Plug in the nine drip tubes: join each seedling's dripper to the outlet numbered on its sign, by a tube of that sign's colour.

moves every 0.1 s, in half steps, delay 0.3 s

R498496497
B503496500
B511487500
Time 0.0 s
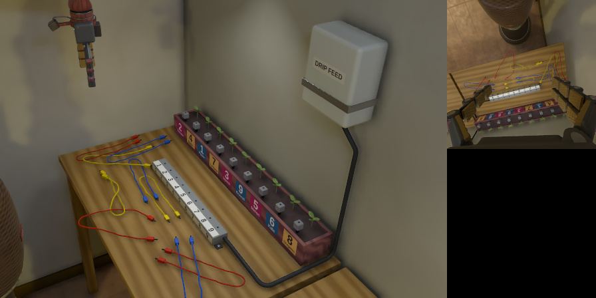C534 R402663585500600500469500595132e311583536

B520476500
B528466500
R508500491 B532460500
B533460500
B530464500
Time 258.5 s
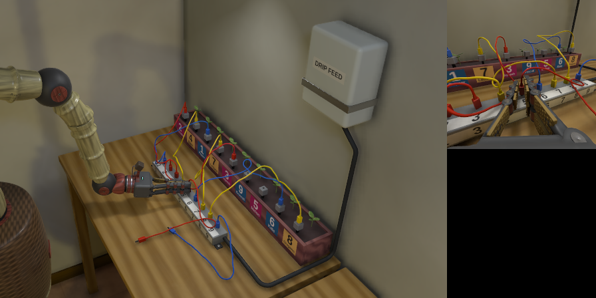C534 R473767589597513518518499402011e382659557

R499522498
R499522498
R499518498
hold
hold
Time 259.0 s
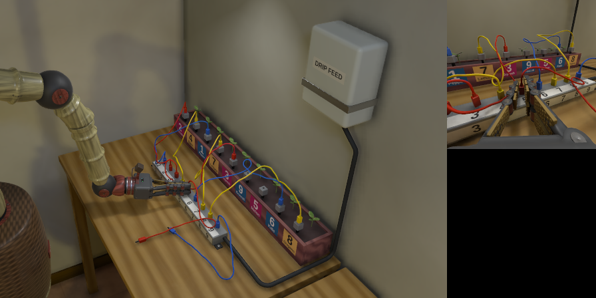C534 R473769589598512518518499402011e382661557

hold
R499512498
R499504498
R499498498
R498494497
R498492497
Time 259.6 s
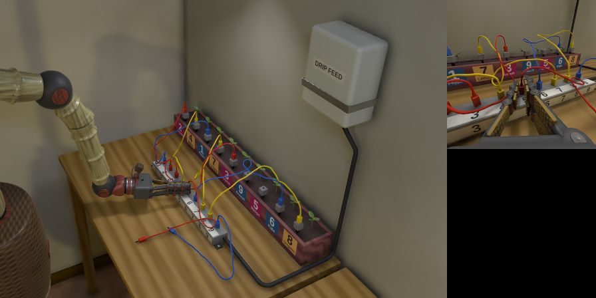C534 R473769589598512517518499402011e382662558

hold
hold
R498494497
R498496497500500500512
hold
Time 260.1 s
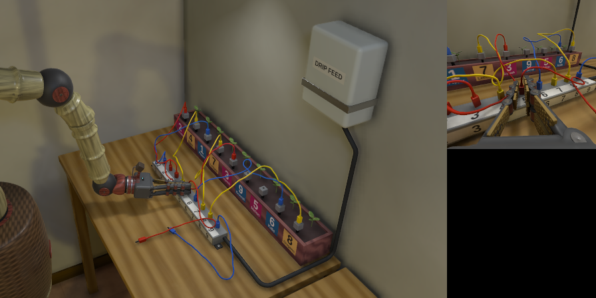C534 R474769589597514518518499402011e382660557

hold
hold
hold
hold
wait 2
R499496498
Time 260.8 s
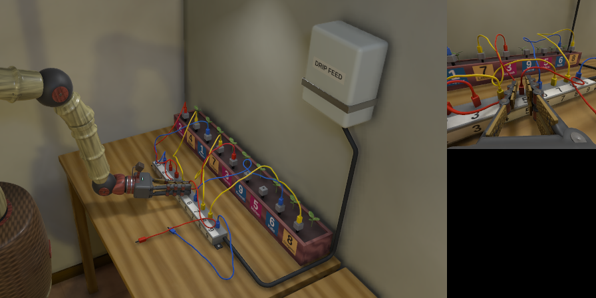C534 R473769589597514518518499402023e382659557

R490496497
R478494495
R449488487502500499500
R425478482504504499500
R424466484522520503500
R441458490541536506527
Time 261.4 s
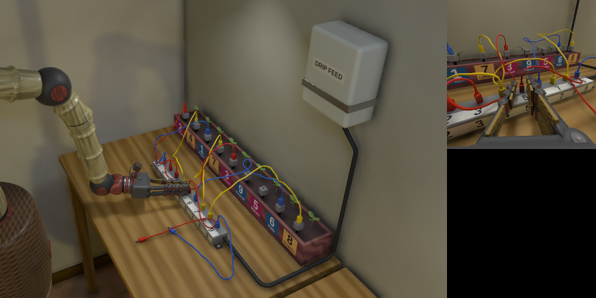C534 R470768589597514518518499402024e381659557

R462458497552546505500
R479462496557552504500
R488470491558554500500
R491472489559554497500
R492476486559552494500
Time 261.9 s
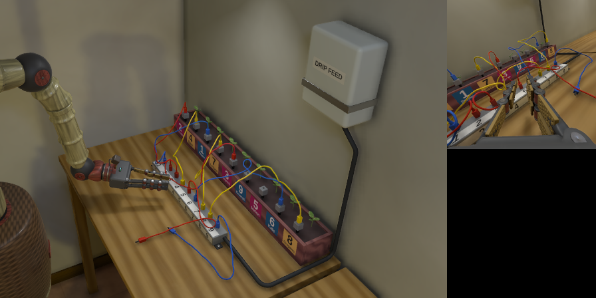C534 R454760586599515496492530405024e368651562

R492478483559552491500
R492482481557552488500
R494486479557554485500
R496488478556554484500
R498488478554554481500
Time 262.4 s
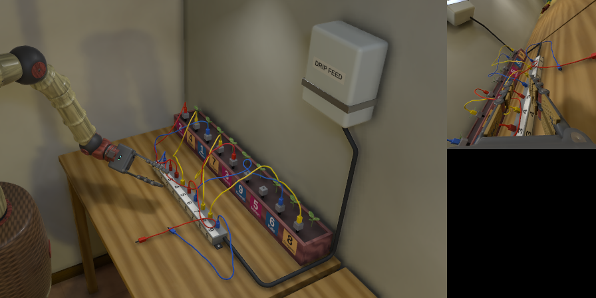C534 R452754583589523461458574447040e363648566

R499488476551554478500
R497492474550554476500
R497492474549554474500
R497492474547556473500
R497492474545556473500
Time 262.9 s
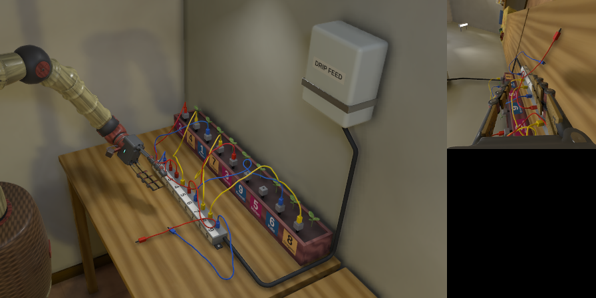C534 R451752578568535436463592512051e366647567

R497494474543556471500
R497496474541558471500
R499494473541558471500
R499496473538560470500
R496496472536560469500
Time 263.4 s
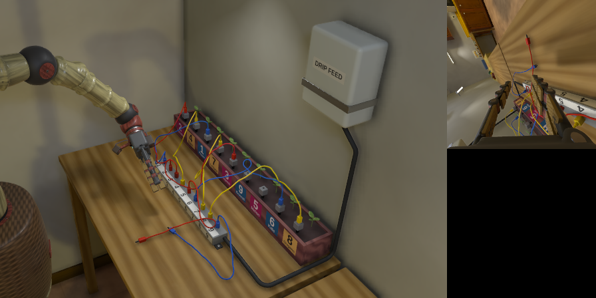C534 R451751571542551425506581559051e371646564

R496496472534562468500
R496496472532562470500
R498498471531564471500
R498498471529564469500
R497498470528566471500
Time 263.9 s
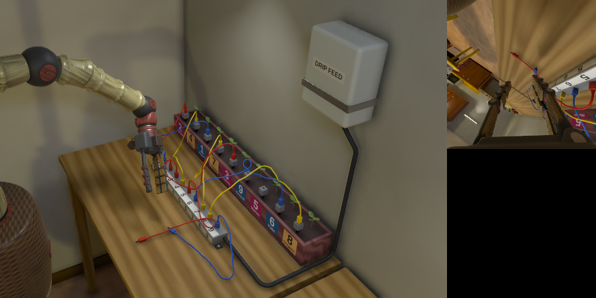C534 R450751565517568429562549561051e375644557

R495498471526566472500
R495500471526568475500
R495502471524568476500
R495502471524568476500
R495502471523570477500
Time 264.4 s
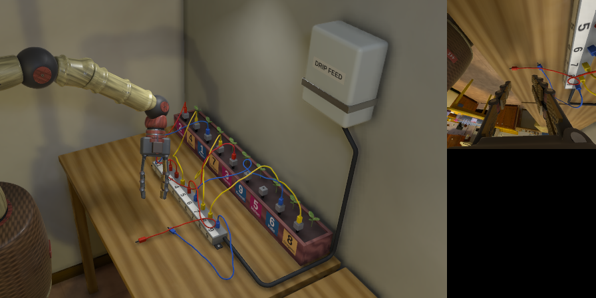C534 R450752557498583444597515519051e377640546

R492504471521572478500
R494506469521572481500
R491508466520570484500
R489512463520570484500
R485520458519564488500
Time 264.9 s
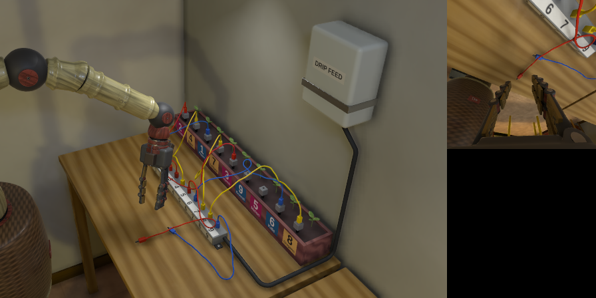C534 R449753550488594469589496455051e375636535

R484526457515554490500
R487528464511534494500
R489524476
R494512489
hold
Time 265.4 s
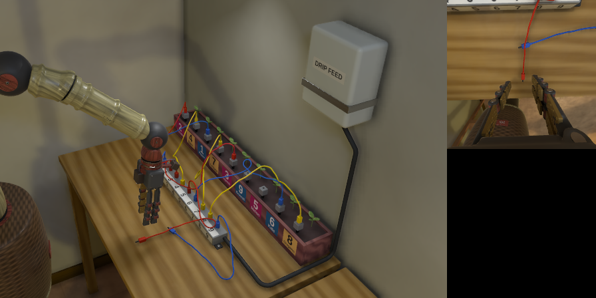C534 R446759540488599493549499413051e369634524

hold
hold
R498498497
hold
hold
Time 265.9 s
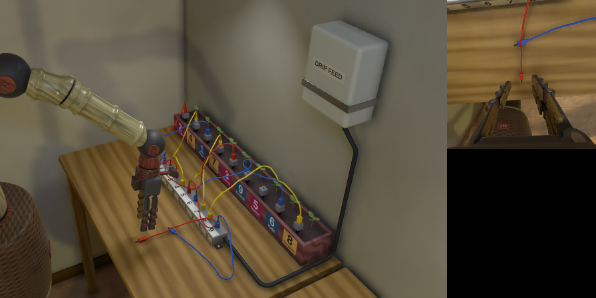C534 R445762538488599494548500412051e369634522

R499498498
hold
hold
R499498498
Re526470507
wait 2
R500508500500502500475
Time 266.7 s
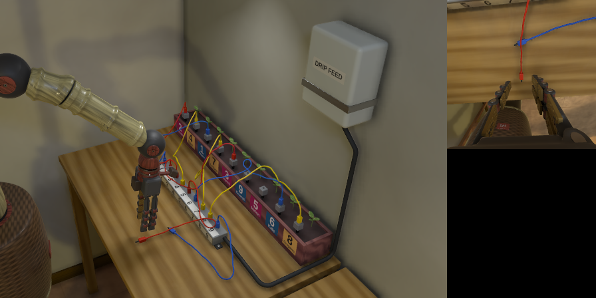C534 R445762538488599494548500412051e369634522

R500522500
R503542500500504500500
R506556501500506500500
R503560500
R499552498
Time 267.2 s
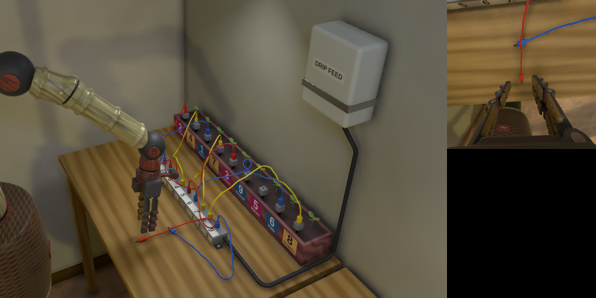C534 R445765538488599494547500412051e372634523

R496532498
R496516498
R499504498
hold
hold
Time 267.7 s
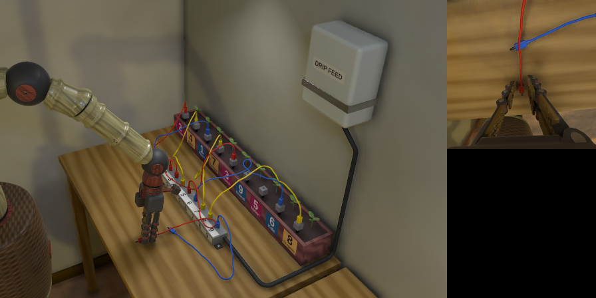C534 R446779538487599494545500411025e379641525

R499502498500500500475
hold
hold
hold
hold
hold
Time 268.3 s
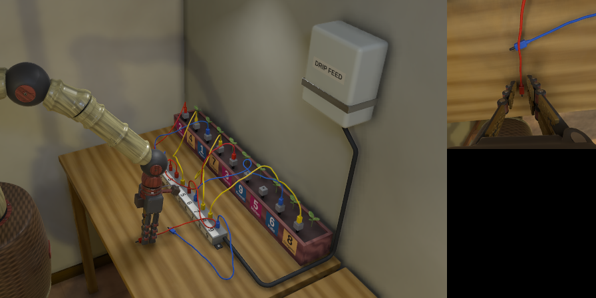C534 R446780538488599493545499410025e379641525

hold
hold
hold
hold
hold
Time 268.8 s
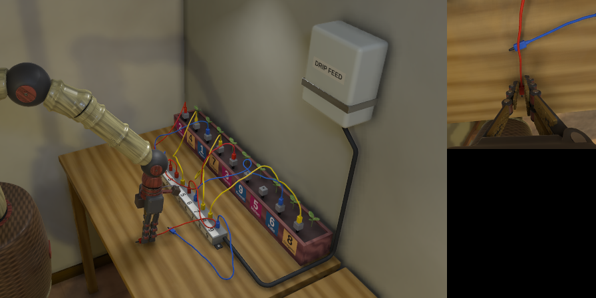C534 R446780538488599493544499410012e379641525

hold
R496492498
R496482498
R500456497
R505430493503500500500
R516404485508498497500
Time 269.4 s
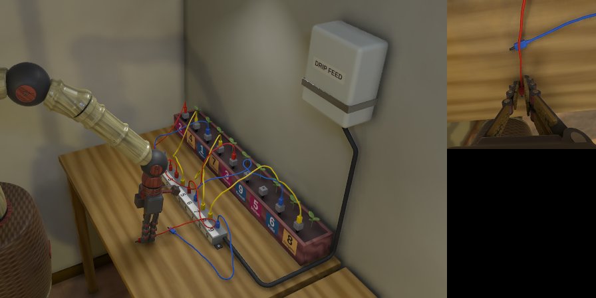C534 R446779538488599494545500411011e379641525

R527388473515496493500
R544386463524492489500
R559394456532490482500
R574408455540490476500
R585416459543490471500
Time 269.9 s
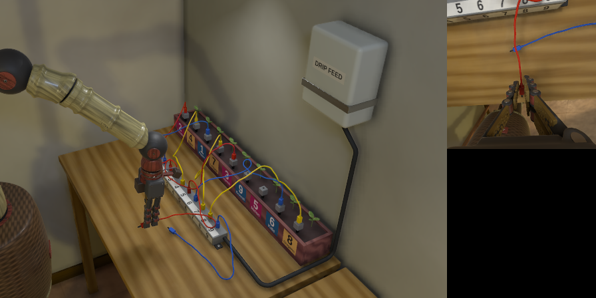C534 R450757535493600502547505412011e371631520

R595426469543490464500
R601434479542490459500
R605446494539492456500
R609456509540494453500e540532473
R608472530540496451500
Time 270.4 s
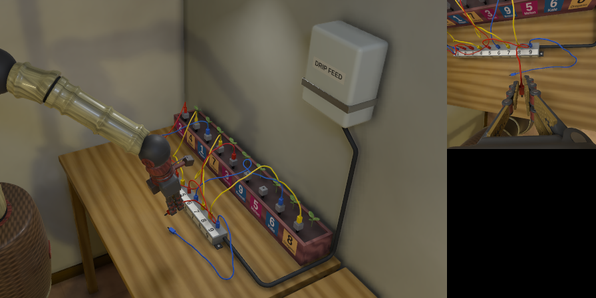C534 R473734524516591538559522422011e367625509

R607486548538500448500e551554488
R599502567534502446500e556554497
R589516580530504448500
R580530589528508448500e562580520
R574540594524510450500
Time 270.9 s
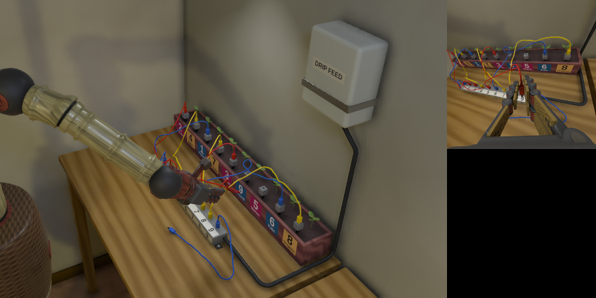C534 R502726530547558566572518433011e378635503

R571548594519510460500e570594537
R569550594513508472500
R564540585508506484500
R554526572504504492500
R538514554
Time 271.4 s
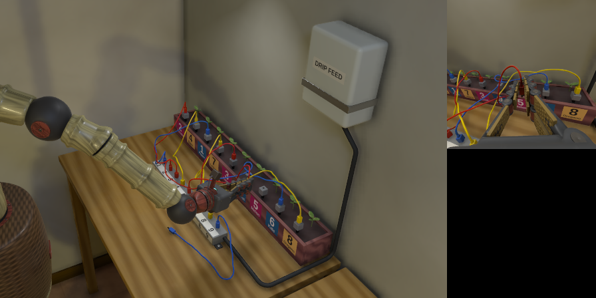C534 R525735553567519571573501431011e395655507

R521510540
R509508524
R501504514
R498502507
hold
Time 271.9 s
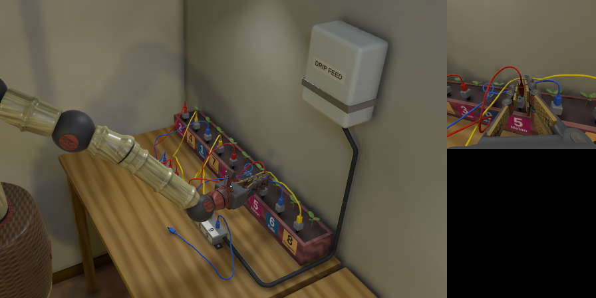C534 R538741567570513570571498430011e405668515

hold
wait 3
R497496502
R495494504
hold
hold
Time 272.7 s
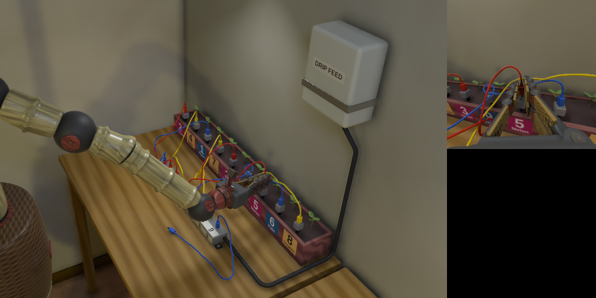C534 R539742568570514570571499430011e406669516

hold
R498502501502498499500
R498506501
R497508500
R499504498
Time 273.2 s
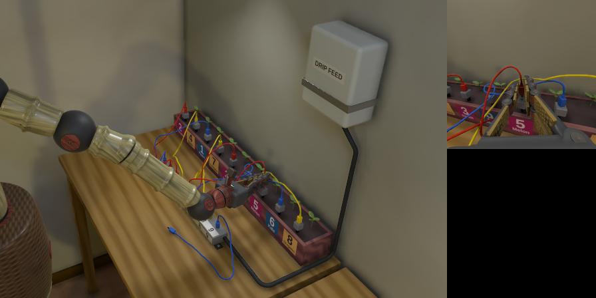C534 R538742569570514570571499430011e406669516

R497506500
R498508501
R498512501
R498516501
hold
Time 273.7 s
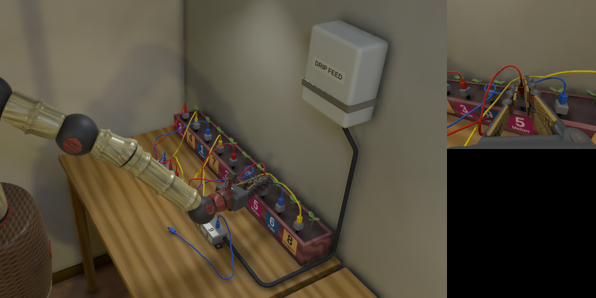C534 R539744569569513571572499430011e407672516

hold
R497504502e498504501
R497492502e494498502
hold
hold
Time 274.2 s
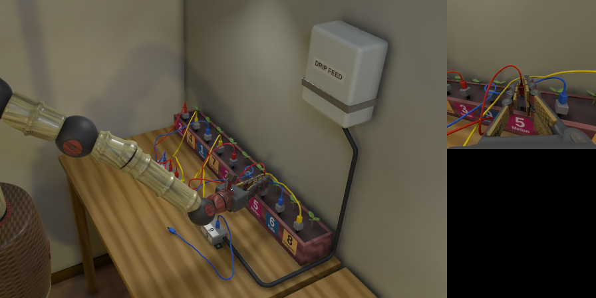C534 R538744569569511571572499431011e408673516

R496498501
R496504501
R496512501
R496518501
hold
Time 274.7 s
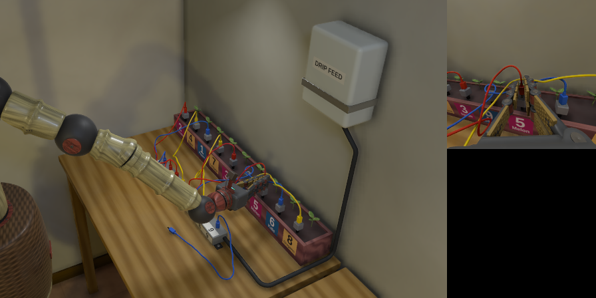C534 R539744569569513571572499430011e407672516

R498518501
hold
hold
R498512501
R498516501
